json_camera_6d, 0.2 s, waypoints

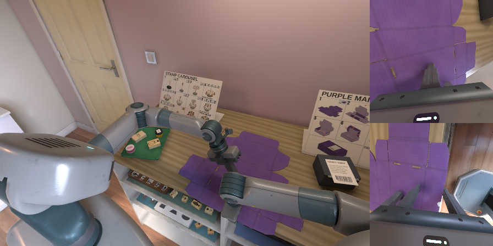R 200 330 750, 25 58 77, -48 77 -42, 75. L 225 242 853, 48 81 33, 69 -12 -72, 0. Base. Camera 755, -10 -78 -62
{"right": {"position": [0.200, 0.330, 0.750], "rotation": [0.839, 0.267, -0.474, -0.482, 0.769, -0.420], "gripper": 0.075}, "left": {"position": [0.225, 0.242, 0.853], "rotation": [0.545, -0.570, 0.615, 0.688, -0.115, -0.717], "gripper": 0.000}, "base": [0.000, 0.000, 0.000]}

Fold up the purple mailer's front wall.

{"right": {"position": [0.204, 0.307, 0.742], "rotation": [0.839, 0.269, -0.474, -0.482, 0.771, -0.416], "gripper": 0.075}, "left": {"position": [0.227, 0.256, 0.861], "rotation": [0.548, -0.564, 0.618, 0.694, -0.106, -0.712], "gripper": 0.000}, "base": [0.000, 0.000, 0.000]}
